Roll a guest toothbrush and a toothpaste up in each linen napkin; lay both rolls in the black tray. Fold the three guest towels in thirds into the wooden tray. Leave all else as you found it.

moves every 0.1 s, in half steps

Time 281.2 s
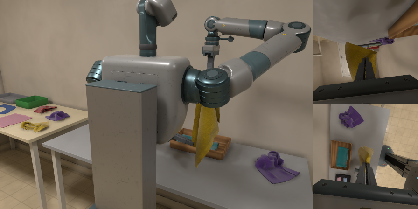C517 R566553530500600500454500411004e633499481 L554646544586521454547500588004e416601575

hold
hold
hold
hold
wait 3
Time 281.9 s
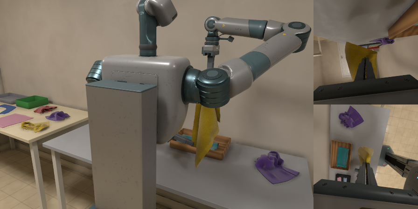C517 R566553530500600500454500411004e633499481 L554646544586521454547500588004e416601575

hold
hold
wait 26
R505500498 L491496505503500503500
R512504498501500503500 L481490514505500509500
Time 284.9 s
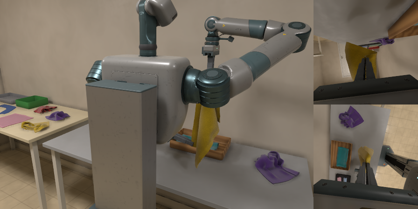C517 R566553530500600500454500411004e634499481 L553645544586522454547500588004e416600575

R524510499502500505500 L467482528509500516500
R532516500503500508500 L454476540513500522500e487390559
R542522502505502509500 L443468551515500527500
R546526503505502509500 L436464559517500533500
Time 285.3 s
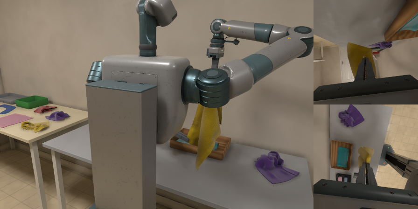C517 R572556531496600501454499411004e638503477 L546642551583535456547499588004e413586583

R545528505507502509500 L433460560518500535500
R543528506507500509500 L433460560518500535500
R538530508507500509500 L439460556517500533500
R535532510504500510500 L443462553517500533500
